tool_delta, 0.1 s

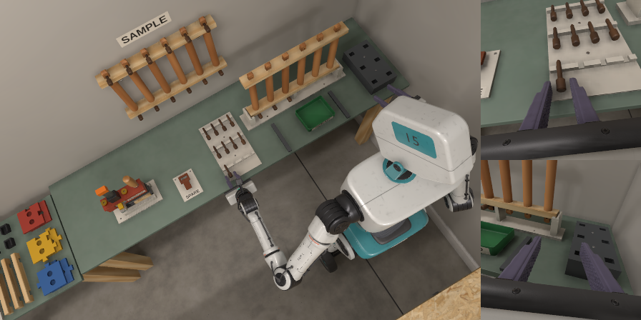R 452 1497 791, -60 26 75, 78 0 63, 70. L -230 1604 465, -38 64 67, 87 0 49, 32. Base. Camera 1631, -11 94 32, 99 12 0

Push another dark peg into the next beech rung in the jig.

L501501505
